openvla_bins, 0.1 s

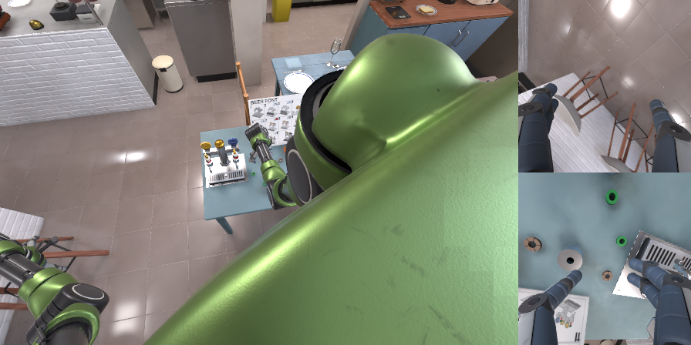R 5 -87 1084, -16 53 83, -81 42 -42, 65, tips 0 -41 146, 12 42 147, -12 40 147. L -782 305 709, -44 24 86, 63 76 12, 126, tips 0 75 145, 12 -74 147, -12 -74 147. Base. Head -48 63. Camera 1816, 0 -45 -89

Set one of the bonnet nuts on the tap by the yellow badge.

138 125 136 126 128 137 115 128 130 127 128 126 127 128 127 127 128 128 128 128 128 128 255 128 128 128 128 128 128 128 128 128 128 128 128 128 128
